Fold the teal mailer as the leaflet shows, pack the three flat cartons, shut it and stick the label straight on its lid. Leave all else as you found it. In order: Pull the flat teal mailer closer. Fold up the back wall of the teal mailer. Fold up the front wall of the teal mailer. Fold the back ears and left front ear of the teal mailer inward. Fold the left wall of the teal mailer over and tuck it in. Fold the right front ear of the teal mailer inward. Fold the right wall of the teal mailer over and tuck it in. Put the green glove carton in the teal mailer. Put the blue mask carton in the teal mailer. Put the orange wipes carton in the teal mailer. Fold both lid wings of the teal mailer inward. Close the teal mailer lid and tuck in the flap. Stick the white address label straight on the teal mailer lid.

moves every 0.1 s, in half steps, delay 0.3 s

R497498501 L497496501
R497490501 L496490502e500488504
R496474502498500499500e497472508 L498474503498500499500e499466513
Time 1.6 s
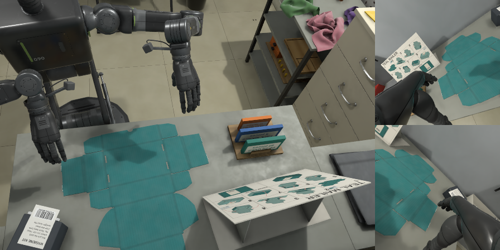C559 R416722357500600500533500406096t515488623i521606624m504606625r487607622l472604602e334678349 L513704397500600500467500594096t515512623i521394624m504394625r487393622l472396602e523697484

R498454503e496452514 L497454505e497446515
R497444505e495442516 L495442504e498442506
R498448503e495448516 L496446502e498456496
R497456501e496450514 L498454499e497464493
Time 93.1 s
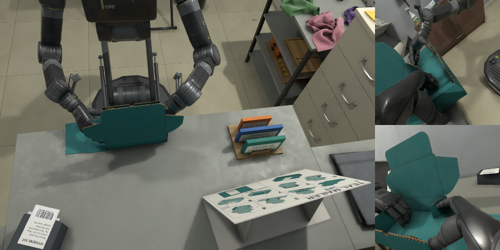C559 R447742387583556501515479403090t516496625i522599626m504602625r487603622l473599605e374745477 L494748395500600498598500518072t515497624i520409625m504411625r487409622l473408608e542725465

Rt498503501i499503499
Rt498505502 Lm499492501
Rt499503501 Lm498491501
hold
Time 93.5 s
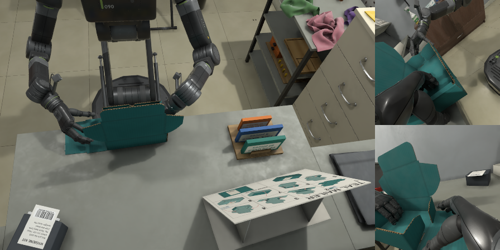C559 R434741385583556501515479403096t516487623i522598627m504602625r487603622l473599605e363742478 L494748395501600498598500519072t515497624i521410625m504411625r487409622l473408608e542725465

hold
hold
R478498521506508489500t500503500i500501499m500497500r500497500l499496502 Li501499500m498491502
R458494546510514477500t500505500i500496499m500495500r500492500l499495502
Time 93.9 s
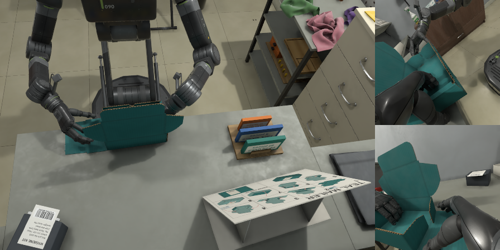C559 R434741385583556501515479403095t515491624i521600626m504602625r487603622l473599605e363742478 L494748395501600498598500519072t515497624i521409625m504411625r487409622l473408608e542725465

R444494560513518470500t500505500i500493499m500495500r500495500
R446492560513518468500t500505500m500495500r500495500e496504601 Lm498490502
R448494556513518468500t500505500m500495500r500496500 Li501500500
R448494558513518470500t500505501i500499500m500499500
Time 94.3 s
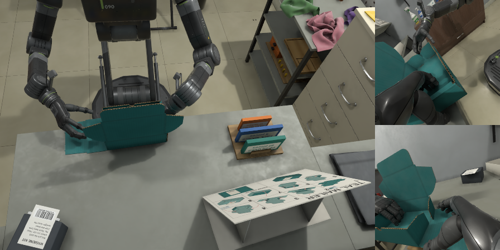C559 R427739393589545497505483402085t515496624i521595626m504598625r487597622l473592608e361742490 L494748395501600498598500519072t515497624i521409625m504411625r487409622l473408608e542725465

R448494556513518470500t500513501i500493501m500496500 Lm498489502
R448498556513516470500t500501500i499500500m500499500
R458522544510514475500t500497499i500502500m500499500
R469550529507510481500 Li502500500
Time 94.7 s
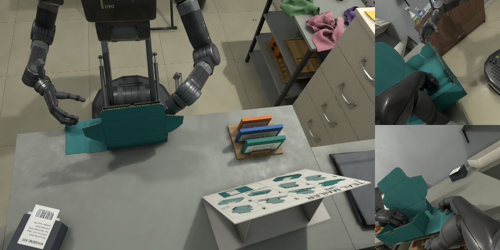C559 R417737405596526487489492401073t515504625i521590626m504594625r487593622l473591609e362741510 L494748395501600497598500519072t515497624i521409625m504411625r487409622l473408608e542725465

R482578511 Lm498488501
R490588498503500496500
R499580482
R503562470 Lm498488502
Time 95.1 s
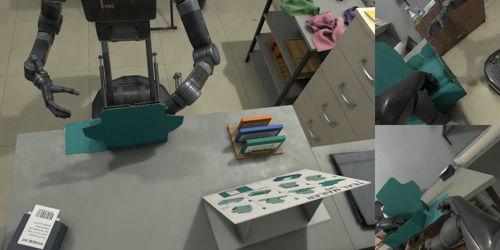C559 R410743411597514481481499402076t515502624i521592626m504592625r487593622l473591609e366741521 L494748395501600497598500519072t515497624i521409625m504411625r487409622l473408608e542725465

R505532456 Li500501501
R506506452 Lm498487502
R504482464
R501470484502498500500 Li500502500
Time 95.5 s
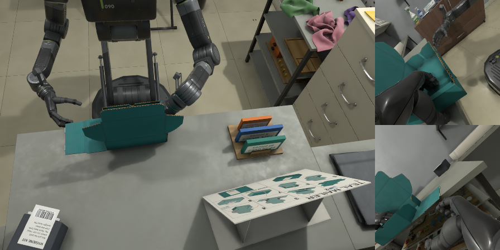C559 R410757408597513482482500402076t515501624i521592626m504592625r487593622l473591609e373744518 L494748395501600497598500519072t515497624i522409625m504411625r487409622l473408608e542725465

R499462496500496500500
R501460496500494502500
R501454492497486504500 Lm499486501
R504448488493478507500
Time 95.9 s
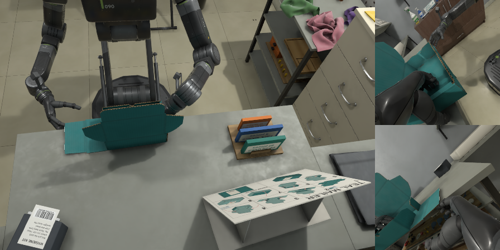C559 R410754403598513483483500402076t515501624i521592626m504591625r487593622l473591609e371745512 L494748395501600497598500519072t515497624i522409626m504410625r487409622l473408608e542725465

R509442483489470508500 Li500503500
R515442482486464510500 Li499503500
R523444482484466512500 Lm499485501
R531448485479468515500
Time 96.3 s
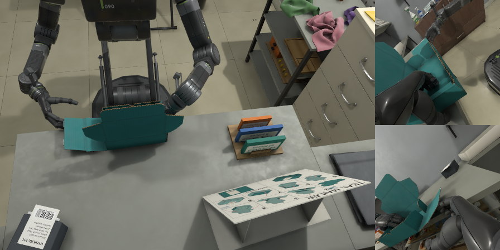C559 R411743402598517496497495400076t515501624i521592626m504592625r487593622l473591609e362743505 L494748395501600497598500519072t515497624i522409625m504411625r487409622l473408608e542725465

R539454486475472516500
R545460487473474516500i501501499 Li499503500
R552468490470480511500 Lm499484501
R560476496464488508500
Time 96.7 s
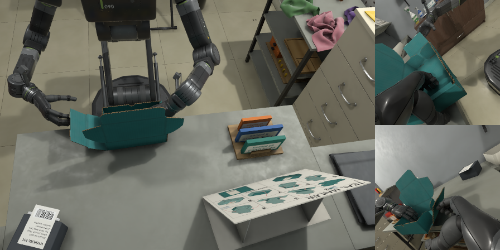C559 R416734400596526513517485403076t515501624i521592626m504592625r487593622l473591609e357741494 L494748395501600497598500519072t515497624i521409625m504411625r487409622l473408608e542725465

R565482501461496506500i500502500
R562488502463498506500
R542494501475500504500 Lm498484501
Li500503501m498484501
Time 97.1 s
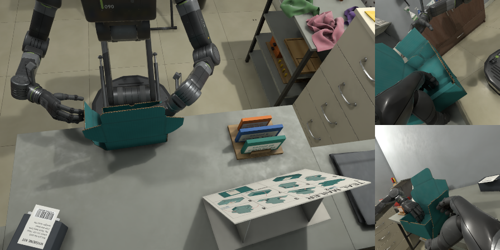C559 R428727399591538516531462413076t515501624i521592625m504592625r487593622l473591609e361742484 L494748395501600497598500519072t515497624i521410625m504410625r487409622l473408608e543725465

hold
R499502496
Lm499485501
Ri500500501
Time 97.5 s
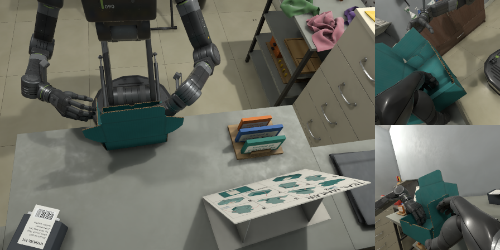C559 R433727399590542511532453418077t515501624i521593625m504592625r487593622l473591609e364743484 L494748395501600497598500519073t515497624i521410625m504409625r487409622l473408608e543725465

R510502502494502499500
R527504508478506500500 Lm499488501
R544506513465510500500i500499500
R550510516463514502500 Lm500489501
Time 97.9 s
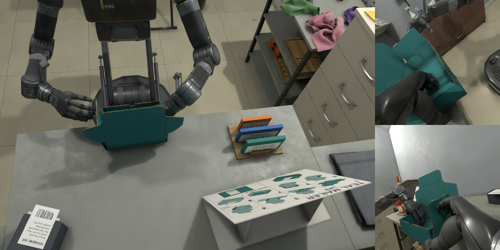C559 R433727399590541511532453418077t515501624i521593626m504592625r487593622l473591609e364743484 L494748395501600497598500519074t515497624i521410626m504407625r487409622l473408608e543725465

R551512510467512505500 Li500502500m500490501
R552514503470504509500 Lm500491501
R550512492481498515500 Lm500492501
R547512487496496526500 Lm500493502
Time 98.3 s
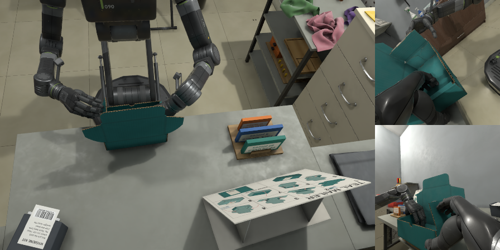C559 R442729402590543492526434429077t515501624i520593626m504592625r487593622l473591609e374748492 L494748395500600497598500519074t515497624i521410626m504406625r487409622l473408608e542725465

R539510486507498534500 Li500501500m500494502
R530508489512502538500m500499500e490492452 Lm500495502
R522508489514504539500
R520510489514506539500 Lm500496502
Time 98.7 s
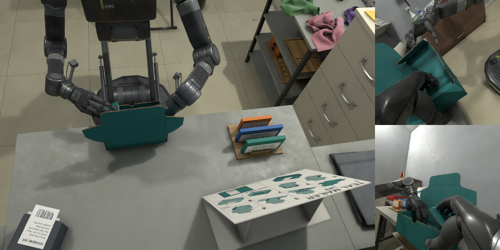C559 R450731401584553490535433435077t515501624i521592626m504593625r487593622l473591609e376748489 L494748395500600497598500519074t515497624i521411626m504406625r487409622l473408608e542725465

R518514491512504540500r500499500
R513514492509504542500 Li499500500m500497502
R509514495505502541500 Li499499500m500498502
R505514495503502541500
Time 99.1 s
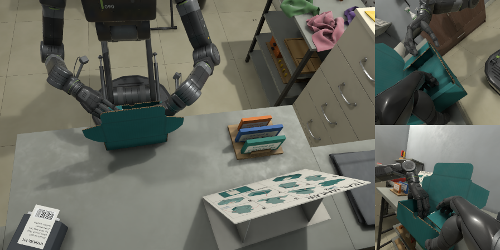C559 R454733399567574493549450428076t515501624i521592626m504592625r488594621l473591609e376746479 L494748395500600497598500519073t515497624i521411625m504406626r487409622l473408608e542725465

R503516496503500541500 Li500499500m500499502
R501516494501498541500 Lm500500501
R496516497500490538500
R490516500498480534500r499499501e497480459 Lm500501502
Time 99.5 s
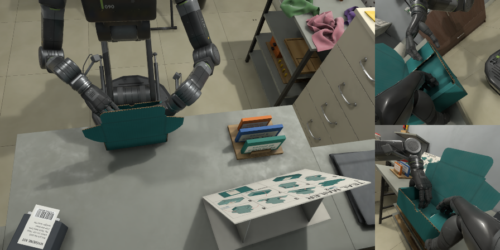C559 R455737399543590495559468426076t515501624i521592626m504592625r488593621l473591609e378744469 L493748395500600497598500519074t515497624i520411625m504406626r487409622l473408608e542725465

R483516503497472528500r499498501 Li501499500
R481516505498468526500 Lm500502502
R478514500496468522500r500496501l500502499 Li501498500m500503502
R477510494497464516500r500495501l500503499
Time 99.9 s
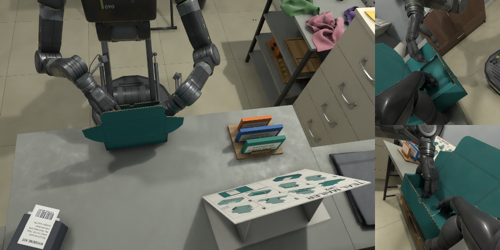C559 R453740399519598497571483432076t515501624i521592626m504592625r487595621l473591608e378740460 L493748395500600497598500519073t515497624i521411625m504406625r487409622l473408608e542725465

R477506490499462508500r500495500 Lm500504502
R478502486500460502500r500495500l499504499 Lm500504501
R481500483500460498500r500494500 Li501497500m500505501
R479498480501460496500l499500500
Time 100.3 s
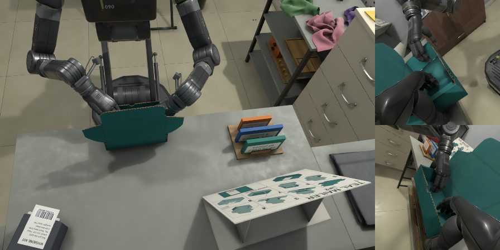C559 R448742399507600497587493452076t515501624i521592626m504592625r487595622l473592608e373736454 L493748395500600497598500519073t515497624i521411625m504407625r487409622l473408608e542725465

R482498477498460498500r500494500 Lm500506501
R485498467496462499500r500494500l500501500
R490500460496462501500 Li501496499
R497502455494462501500 Lm500507501
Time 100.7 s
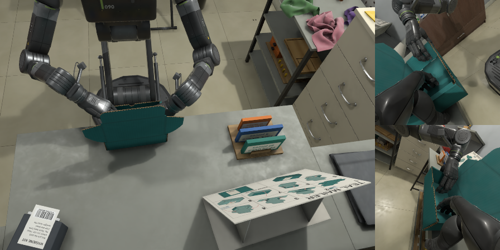C559 R444742396508600498598492482076t515501624i521592626m504592625r488594622l472593608e369730448 L493748395500600497598500519073t515497624i521411625m504407625r487409622l473408608e542725465

R504506454489464504500 Li501495500
R512510453481468507500 Li500497500m500507502
R514510462480478509500
R509506479r499499501 Li499499500m500507502
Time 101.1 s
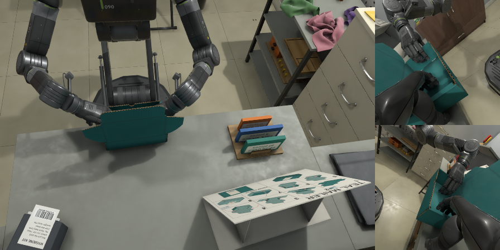C559 R443743388507600496599493509076t515501624i521592626m504593625r488591621l473594607e372724440 L493748395500600497598500519074t515497624i522408625m504408625r487409622l473408608e542725465

R503500492496498501500 Li499500500
Rr499501500 Li500502500
Rr500501500 Li500503500m500508502
Rt501509500i500501500m500500501r501493499
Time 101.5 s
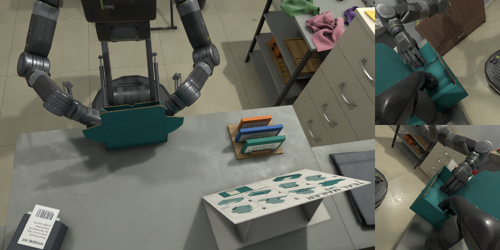C559 R445744383504599488598498520077t515501624i521593626m504593625r487590622l473594607e375722437 L493748395500600497598500519075t515497624i521407625m504408625r487409622l473408608e542725465

Rt503525500r500486500 Lt499499500i500502501
Rt502524501i500501500r500499500
Rt503531496i500491500m500486499r500502500
Rt504529494i501485501m499488501r501488499 Li500502500m500508502
Rt504528491i502488501m499486498r500486500
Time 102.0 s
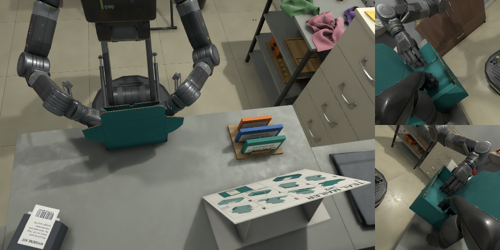C559 R445744382504599487598498520058t517521625i521594626m504593626r487585622l473594607e375722437 L493748395500600497598501519073t515497624i521409625m504409625r487409622l473408608e542725465

Rt504523491i503484499m499485497
Rt503527487i503484498m499485496r500493500 Li500502500
Ri503484498m499486496 Lt501500500
Rt501526487i501485498m500486496
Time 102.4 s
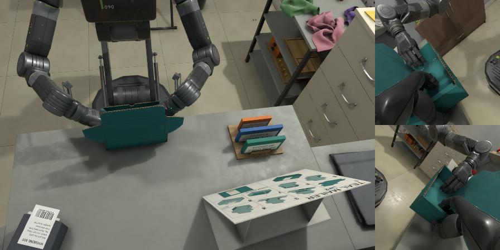C559 R444744382504599487598498520022t520544621i523582627m503581625r487578622l473594607e375722437 L493748395500600497598501519072t514497624i521410625m504410625r487409622l473408608e542725465

Rt500526487i499486498
Rt499527486r500496499
Rt498527486r500494499
Lm500505502
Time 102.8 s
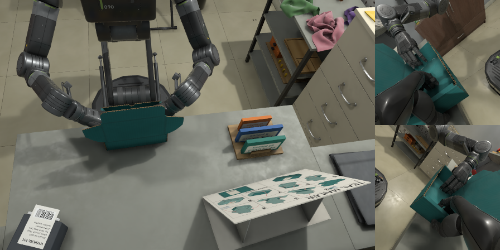C559 R444744382504599487598498520012t520547622i526574626m502574624r488574622l473594607e375722437 L493748395500600497598501518072t515497624i521411625m504410625r487409622l473408608e542725465

Ri499492498m501492497r500495499 Lt500498501i500499501
R510498502i499490498m501491497r500494499 Lm500504502
R508498501500500498500t500523486i499489497m501490496 Lt500497501i500498500
R506500501501500494500t501524486i499489497r500495499 Lm500504501
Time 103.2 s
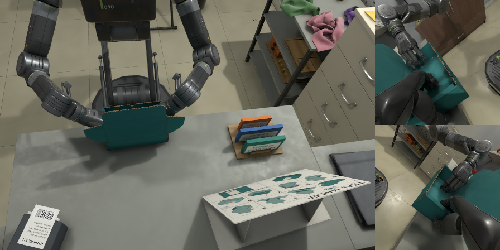C559 R443744382504599487598499519004t518551621i526570625m502571623r487571622l473594607e375722437 L493748395500600497598501519072t515498624i521411625m504411625r487409622l473408608e542725465

R502500500502500486500 Lt500497500m500503500r500504500l500504501
R502500500504502476500 Lt500493500i500501500r500505500l500505501
R500500500505502470500 Lm500503500
R500498500505500468500
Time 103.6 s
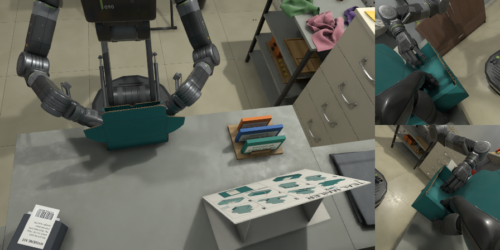C559 R443744382506599488598496520004t518551621i527569625m502570623r487570622l472594607e375722437 L493748395500600497598501519072t515497625i521410626m504411625r487410622l473408608e542725465

R502498500505500470500 Lt500499500i500501500m500502500
R502496500507500473500 Lt500501500i500500501
R502496500504500474500 Lt499503500i500499500
R502496498504500478500
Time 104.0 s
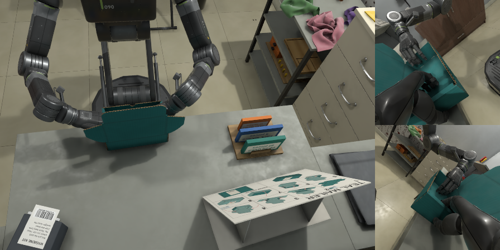C559 R443745382524597491596478519003t518551621i527569625m502570623r487571622l472594607e373725441 L493748395500600498598501519068t516493625i521410625m504410625r487414622l473416611e542725465

R502496498501502482500 Lt500502500
Rm501491496 Lt500502500m500501501
Rt502526485
Ri498491498 Li500499501
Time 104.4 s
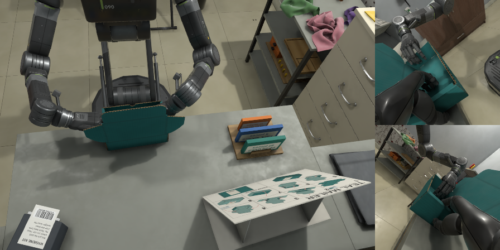C559 R443745382537593494592464518005t517550622i527569624m502570623r487571622l472594607e373728444 L493748395500600498598500519071t515496625i521409625m504410624r487414622l474416611e542725465

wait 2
Lt500498500
Rt499507497i496500501m502503502r501498499 Lt500494500i500502500m500503500
R504496499489504494500t499498501i495501501m502502502l500495502
R504498499474508496500t499501499i496499500m502501501l500489502 Lt500495500i500503500m501504500r500502500l499498499
R504502499465512500500i498497500r500498499l500485501 Lt500498500m501504500r500503500l499499499
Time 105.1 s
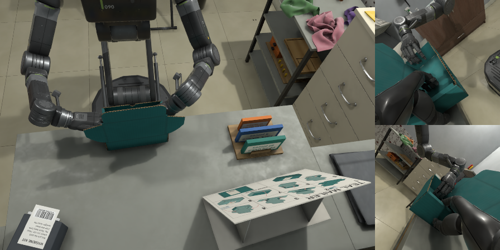C559 R443745382538592494592464517005t517549622i526569624m502570623r487571622l472594607e373728445 L494748395500600498598500519072t515497624i521409626m504410625r487414622l473416611e542725465

R504504499465512504500t499505498m500499500r500499499l500484500 Lt500499500l499499498
R505506497466510507500i500499500l500487500 Lt500501500i501502500
R505506495466510507500t498505499l500501500
R505508493466510507500t498505499l500501500e497518530 Lt500501500
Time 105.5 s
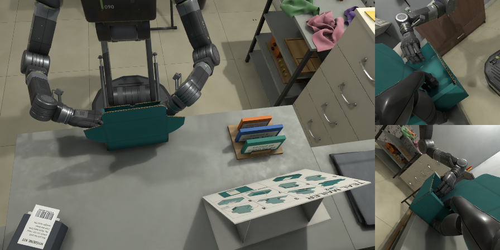C559 R444744382537590476593467518009t517546623i521569625m504572625r488572622l472580609e370732450 L493748395500600498598500519067t515492624i520410625m504412625r487416622l473418611e542725465

R505510493468508507500t498506498r499499500e501520531 Lt500501500i501501501m500502501l500499500
R505510493469508505500m500499500r499500500
R505512495471506501500
R507516495474506500500i500499500
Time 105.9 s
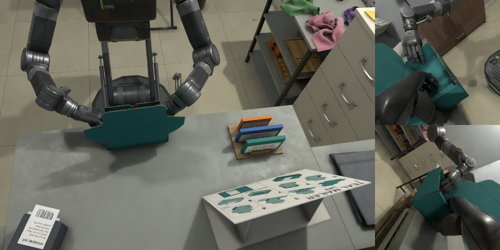C559 R444745381530585456595476519008t516546623i521568625m504571625r488572621l472578609e368734455 L493748395500600498598500519068t515494624i520410625m504412624r487417622l472416609e542725465

R505518495478504500500
R505524497484502501500
R505530497488502500500
R503534496490500500500t500504499i499498500r501499500
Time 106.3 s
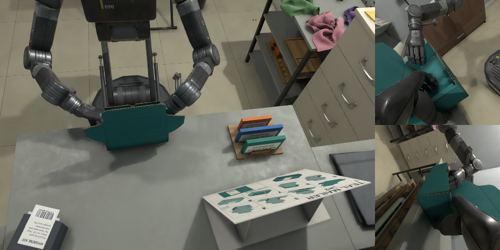C559 R445746379526574439596481519008t515547623i521568625m504571625r487573622l472577609e368737461 L493748395500600498598500519069t515495624i520410625m504412625r487417622l472415609e542725465

R503538496489500502500
Rt500505498 Li501501500
hold
hold
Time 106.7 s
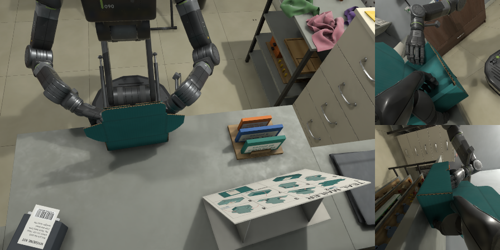C559 R445745378527570434596480518008t516546623i521568625m504571625r487573622l472577609e368738463 L493748395500600498598500519069t515495624i520410625m504412625r487417622l472415609e542725465

Rt501510496i500496499m500498499r500498499 L510504502503500494500t500496501i501503501m500503501
Rt501513494i500495498m500497499 L514488502502500498500t500493501i501504501
Rt501513494 L512486500500500500500t500493500i500505500m500505500r500501500l500501500
R502536498i500495499 L506482499t500494500i500504500m500504500r500502500
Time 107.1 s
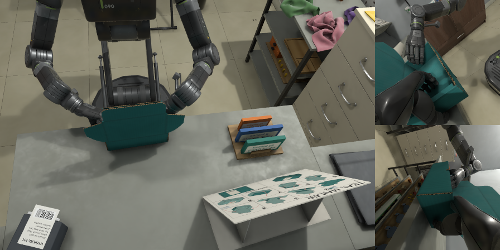C559 R445745378527570434596480518008t516546623i521567625m504571625r488573622l472577609e368738463 L493748395500600498598500519069t515495624i520410625m504412625r487417622l472415609e542725465

R502528498491500507500 L510460504t500493499i500505500m500505500r500504500l500503500
R502522498t501513495 L512444504t500498500r500505500l500505500
R502522498491500507500 L508462501t500495500i500508500m500508500r500509500l500510500
L502490500t500492500i500512500m500511500r500505500l500506500
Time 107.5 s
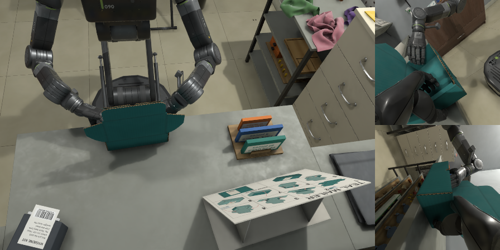C559 R445745378526570434597481518006t516547623i521567625m504570625r488573621l472577609e368738463 L496743396500600498598500519053t515486625i521416626m504418625r487419622l472417609e544723465

Lt500499500i500502500m500501500l500502500
R500500498500500500500 L500500498t500491498i500504499m500502499r500504500l500503500
Lt501484497i500507499m500504499
Lt501482496i500510498m500507499
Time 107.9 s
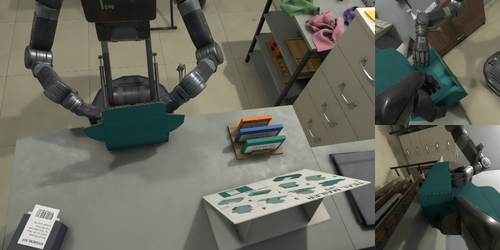C559 R445745378525570434597483518006t516548623i521567625m504570625r488573621l472577609e368738462 L497738397501600498598500519038t515479625i521426626m504428625r487426622l472425609e545722464

Rm500497499 Lr500503500l500503500
Rr500499500 Lt501486496i500505499m500504499r500505500l500505500
L495498503t500489497i500502500m500502500
R503502507498500502500 L499484506t499505502i500495502m500498502r500498500l500498500
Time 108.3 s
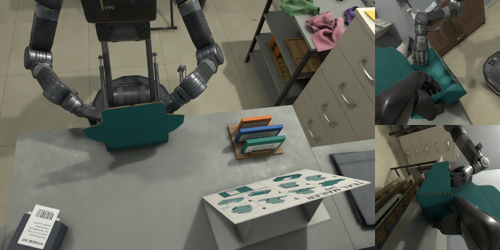C559 R445745377525571434597482518006t516547623i521567625m504570625r488573621l472577609e368738462 L497738396501600498598499519023t516472623i521434624m504432624r487431622l472428609e545722464

R505500507497500504500 L504462511498498502500t499507502m500497502
R505500509497500506500 L512442514
R503500509495502507500 L518438515498496502500
R503500496 L532444513500486502500t500499500
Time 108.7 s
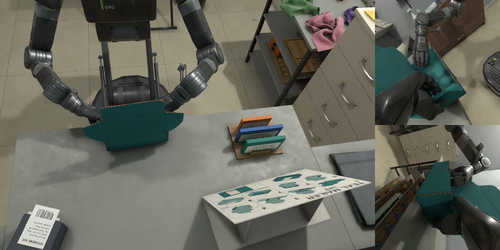C559 R445745378525571434597483518006t516548623i521567625m504570625r488573621l472577609e368738462 L497735397501600498598500520028t515475624i521432625m504432626r487431622l472429609e546721463

R503500480497502504500 L549452508500472502500
R504500462500504502500 L564458506502464502500
R506502452 L568462505501460504500
R504502450498504500500 L566464505499460504500
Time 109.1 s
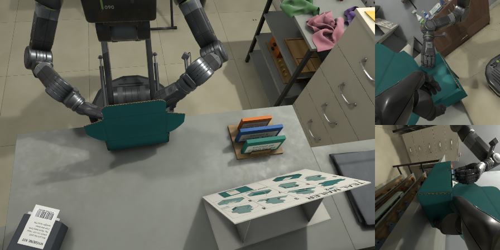C559 R445744378522570432597487518006t516548623i521568625m504570625r488573621l472577609e368738462 L502725399500600497596501526031t515477625i521431625m504431626r487430622l472428609e549718463

R504500454 L564464504500460502500
R503500470498504500500 L566462505500460502500
L566464505500460502500
R498500498 L566464503500460502500
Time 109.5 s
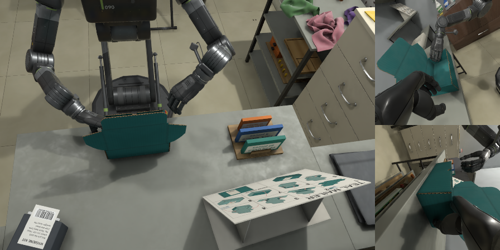C559 R446744367520571432598487516006t516548623i521568625m504570625r488573621l472577609e372735454 L517717400498600496584504555030t515476625i521431625m504431626r487430622l472428609e558716470

L569466501500460502500
L576472492500460502500e520488515
L584480483500460502500
L592490471500460500500
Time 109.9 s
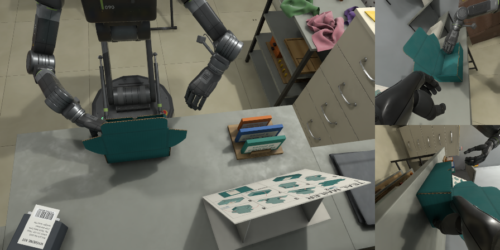C559 R447744366519571432598487515006t516548623i521568625m504570625r488573621l472577609e373735453 L529711400497600496568505573030t515476625i521431625m504431626r487430622l472428609e563714474

L600496462500460500500
L600504458500464498500
L603508454500464498500
L605508452498464498500
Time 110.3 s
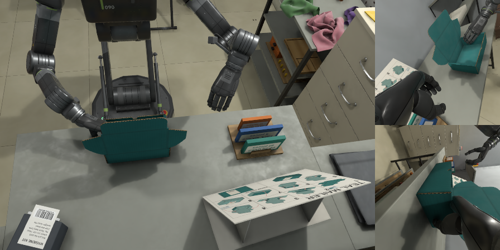C559 R446744366519571432598487514006t516548623i521568625m504570625r488573621l472577609e373735453 L547707396497600495545505589030t515476625i521431625m504431626r487430622l472428609e567711476

L603508452498464498500
L603508452498464498500
L603508452498462498500
L601510452498464498500
